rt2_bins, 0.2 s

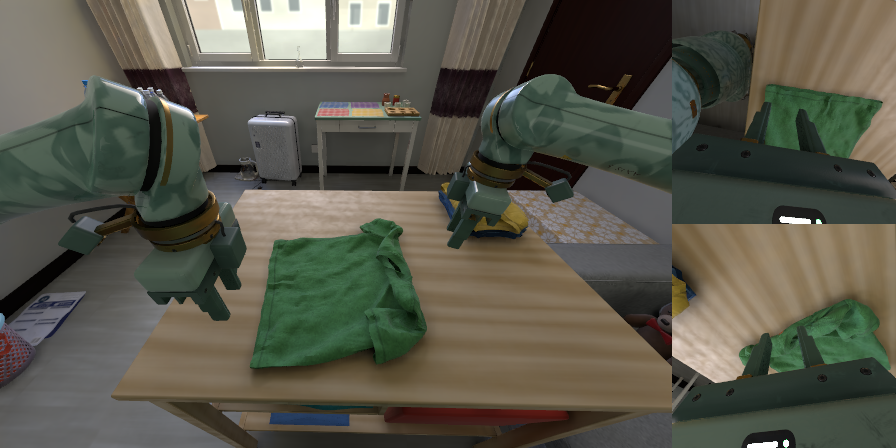R 554 -225 144, 6 7 -100, -94 33 -3, 36. L 413 151 154, 1 0 -100, 100 1 1, 36. Base. Head 0 39. Camera 236 0 425, 78 0 -63, 0 -100 0

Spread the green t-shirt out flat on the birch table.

0 126 131 123 133 135 101 171 128 128 128 128 128 128 172 128 128 128 128 128
